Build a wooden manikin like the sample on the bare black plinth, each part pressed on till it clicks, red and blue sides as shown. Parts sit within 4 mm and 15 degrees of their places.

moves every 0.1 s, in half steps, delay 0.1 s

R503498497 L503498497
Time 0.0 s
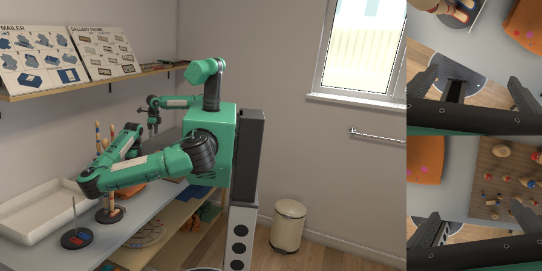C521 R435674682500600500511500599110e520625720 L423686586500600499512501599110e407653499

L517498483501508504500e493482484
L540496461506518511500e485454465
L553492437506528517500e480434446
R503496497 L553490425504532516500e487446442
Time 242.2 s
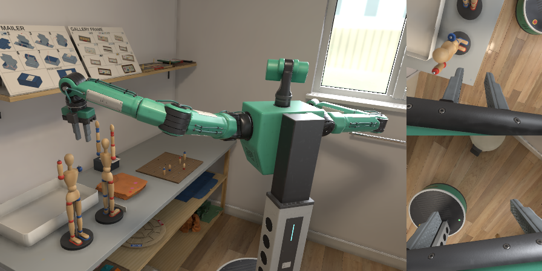C521 R679674713501600500596500529110e748625651 L394619521505599514594500466033e478589503

L586506575500518500500
L580514581501514499500
L576520585501510499500
L570526588503508497500
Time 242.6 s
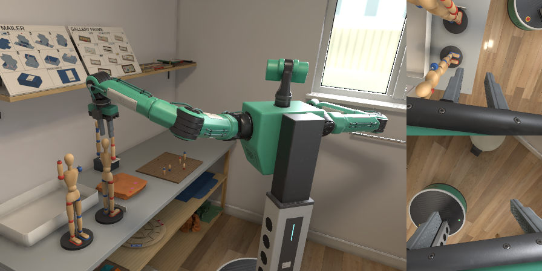C521 R679674713501600500596500529110e748626651 L412621537506599512589500455033e489590495

L568530591
L563534592506504497500
L559536594506502497500
L556538594506500497500e490502504
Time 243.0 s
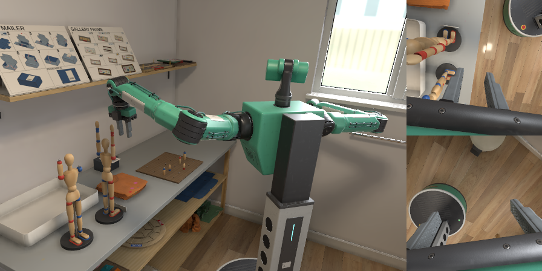C521 R679674713501600500596500529110e748625651 L425627556507599513588500452033e492592493

L555540595506500497500e483502508
L555540595506500497500
L552542595506498497500
L551542596506498497500
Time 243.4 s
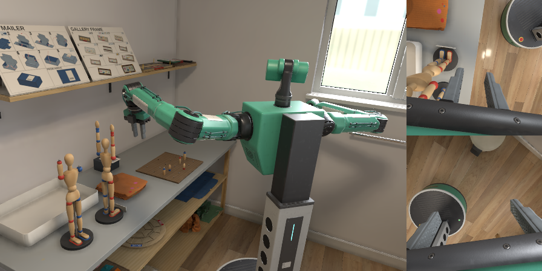C521 R679674713500600500596500529110e748626651 L436635576509598516588500452033e488593495

L549544595506498497500
L548544596506498497500
L548544596506498497500
L545544596506498497500
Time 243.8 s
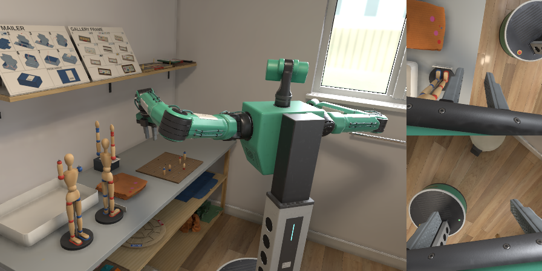C521 R679674713500600500596500529110e748625651 L446644596510598518589500454033e479594501

L545544596506498497500
L544544595506498497500
L542544596506498497500
L541544595507498499500
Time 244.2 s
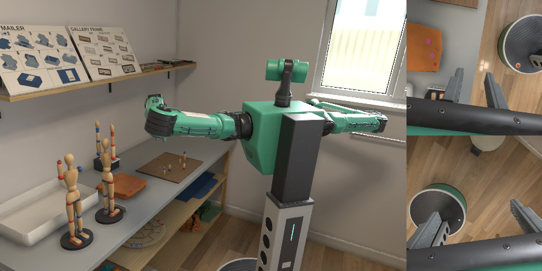C521 R679674713501600500596500529110e748625651 L455654617511597521589500455033e465595512

L539544596507498499500
L539544596506498497500
L539544596506500497500
L536544596506500497500
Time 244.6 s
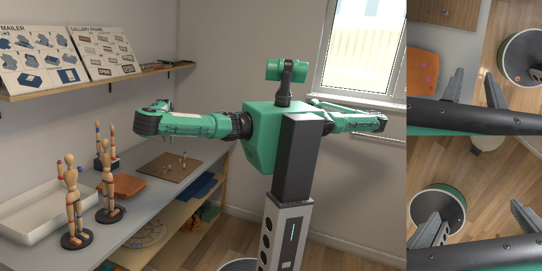C521 R679674713501600500596500529110e748625651 L463664638512596524590500456033e450602530

L534544596506500497500
L534544596504502499500
L534544596504504499500
L532544598504504499500
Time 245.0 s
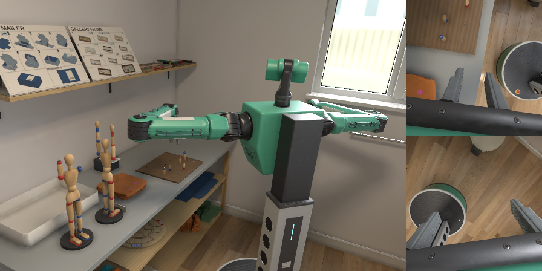C521 R679674713501600500596500529110e748625651 L470673659514595527589499455033e439616551

L528542599504504499500e486566605
L527542598503506500500e494560607
L525542599504510501500
L522544599503512500500
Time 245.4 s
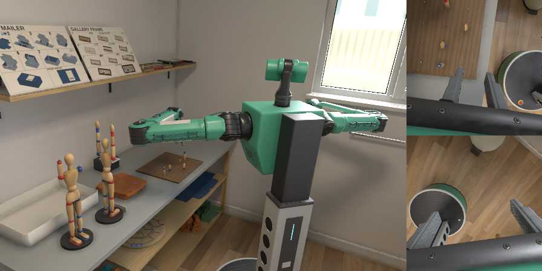C521 R679674713501600500596500529110e748625651 L475683680516595528587499451033e436630574

L519542602503514500500
L517540602501516501500
L512538600501520501500
L507538600501524501500
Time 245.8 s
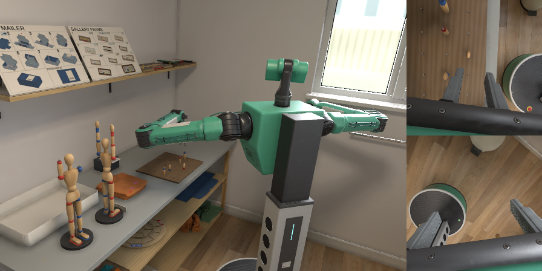C521 R679674713501600500596500529110e748625651 L479691699519594527582499443033e439642596

L503538599500528503500
L500538599499532504500
L495538595499536504500e553512608
L491538588499538504500
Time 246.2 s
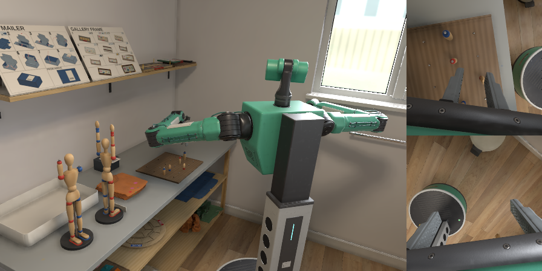C521 R679674713501600500596500529110e748624651 L480701723524595521567499426033e448649618

L486536579497538506500
L484540569499538507500
L484542561499536507500
L489548542500528506500
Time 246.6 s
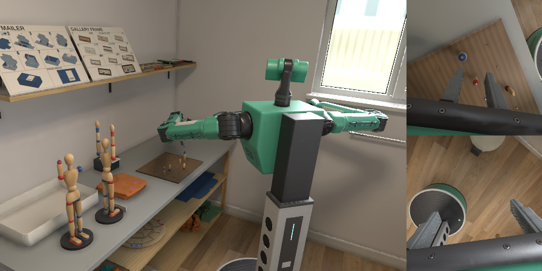C521 R679674713501600500596500529110e748624651 L478708738526596513547499412033e461650638

L494548525501520504500
L494532508
hold
hold
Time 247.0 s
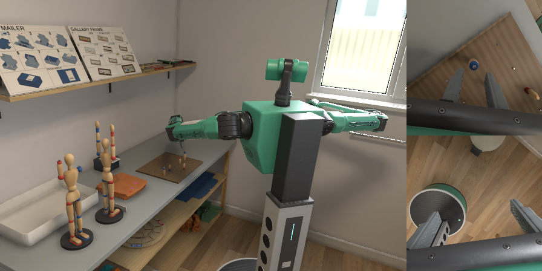C521 R679674713500600500596500529110e748624651 L478717745525596508533500406033e471652648

hold
hold
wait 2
L499498496
hold
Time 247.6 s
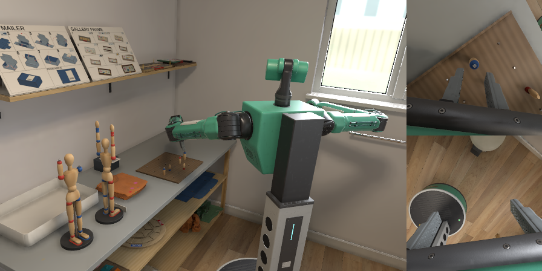C521 R679674713500600500596500529110e748624651 L477717745525597509533500406033e470652648

hold
hold
L506526500
L513552504
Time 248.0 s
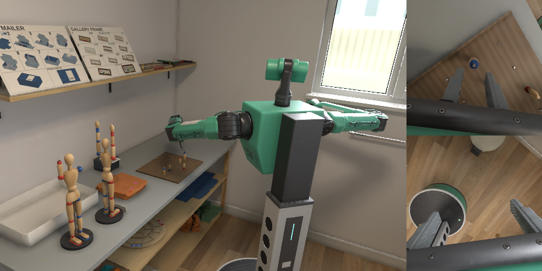C521 R679674713500600500596500529110e748624651 L477718745525597509533500406033e470652648

L516558504
L511544503
L508534500
L504522499
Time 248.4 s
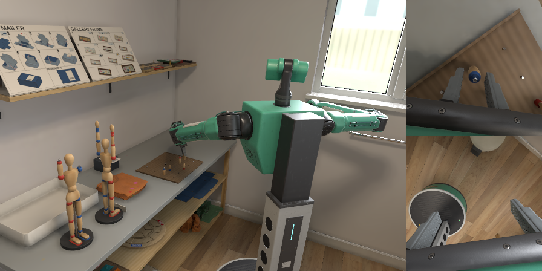C521 R679674713500600500596500529110e748624651 L480729746525597508533500406033e476656651

L504510499
hold
hold
L500498497500500500467
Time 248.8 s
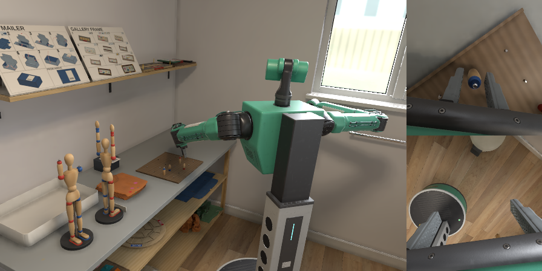C521 R679674713500600500596500529110e748624651 L481732747525597509533500406033e478658651

hold
hold
hold
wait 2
L497482497
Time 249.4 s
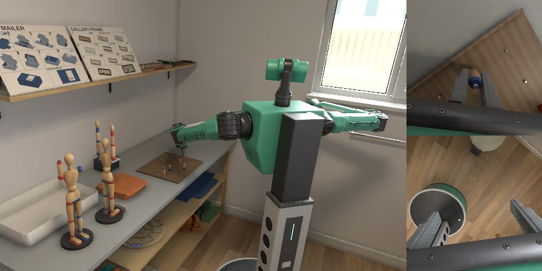C521 R679674713500600500596500529110e748624651 L481732747524597509533500406018e478658652

L497466494
L496452482e466480483
L494446466500500500500
L485438442
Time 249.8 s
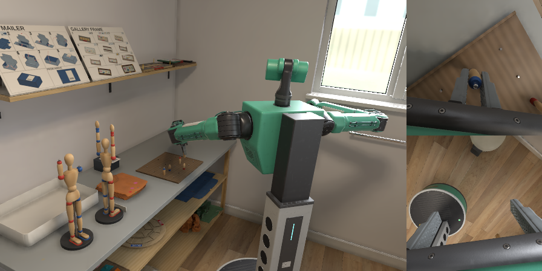C521 R679674713500600499596500529110e748624651 L480726746524597509533500406018e473656649

L482434422500498500500
L479434408
L481434404497498500500
L481438401497498500500
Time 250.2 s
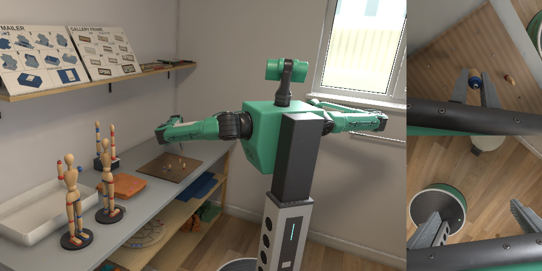C521 R679674713500600500596500529110e748624651 L477711729523597509534501406018e458652633

L479442402497498500500e445468416
L478442398497498500500
L478442398499498501500
L478446398499496501500
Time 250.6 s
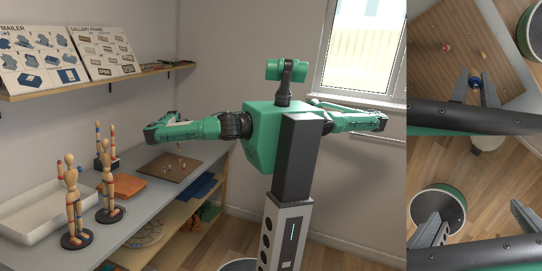C521 R679674713500600500596500529110e748624651 L473701711522597509536500407018e445646615

L476446397
L478446398497498500500
L476446400497498500500
L478448398499496501500
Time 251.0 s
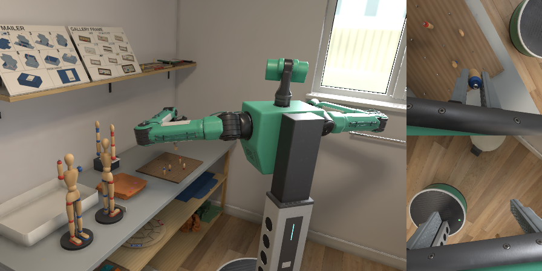C521 R679674713500600500596500529110e748624651 L468688688520598509538500408018e438638594

L476448397499496501500
L478448395
L476446397497498500500
L475448398499496501500
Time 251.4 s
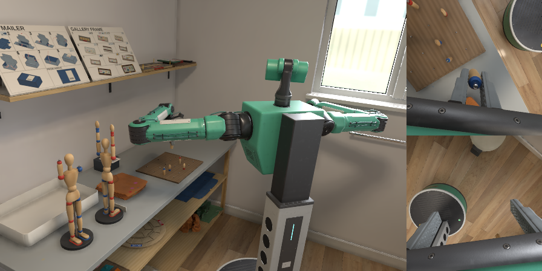C521 R679674713500600500596500529110e748624651 L464679669519598509540501408018e436628573

L475450398499496501500
L475450395499496501500
L475448395499496501500e533448397
L475448398499496501500e541450400
